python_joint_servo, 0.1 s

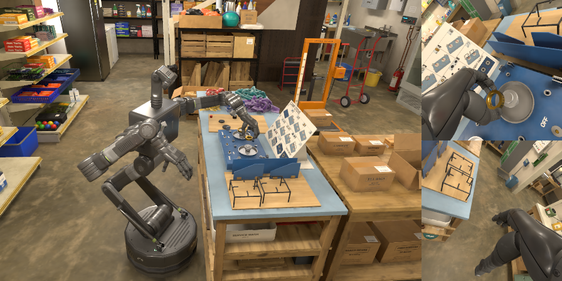R joints 115 85 -70 112 -85 91 -162, 392 -403 242, 0 0 -100, 99 17 0, 96, tips 15 -12 123, 21 106 124, 4 106 125, -13 107 122, -28 104 102. L joints 98 51 -73 111 66 -89 59, 519 209 149, 0 0 -100, -100 -4 0, 37, tips 15 -20 124, 24 -72 125, 6 -73 125, -10 -43 56, -22 -42 51. Torso joints 239. Base. Camera 919 -1264 962, -35 80 -49, 91 42 3
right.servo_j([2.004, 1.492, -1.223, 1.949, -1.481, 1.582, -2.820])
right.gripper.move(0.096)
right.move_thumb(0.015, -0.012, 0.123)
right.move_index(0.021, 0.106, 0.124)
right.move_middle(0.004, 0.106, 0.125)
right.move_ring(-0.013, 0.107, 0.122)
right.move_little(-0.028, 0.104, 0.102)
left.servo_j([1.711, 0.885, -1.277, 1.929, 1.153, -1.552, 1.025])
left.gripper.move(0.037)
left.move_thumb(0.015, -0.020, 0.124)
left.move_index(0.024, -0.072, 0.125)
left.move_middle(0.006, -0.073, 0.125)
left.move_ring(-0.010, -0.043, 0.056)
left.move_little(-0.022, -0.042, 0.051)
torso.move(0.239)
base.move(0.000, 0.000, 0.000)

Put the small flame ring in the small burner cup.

right.servo_j([2.005, 1.492, -1.222, 1.950, -1.480, 1.583, -2.819])
left.servo_j([1.663, 0.849, -1.298, 1.929, 1.100, -1.512, 1.047])
left.gripper.move(0.022)
left.move_thumb(0.016, -0.032, 0.122)
left.move_index(0.023, -0.066, 0.124)
left.move_middle(0.006, -0.068, 0.123)
left.move_ring(-0.011, -0.043, 0.056)
left.move_little(-0.021, -0.041, 0.051)
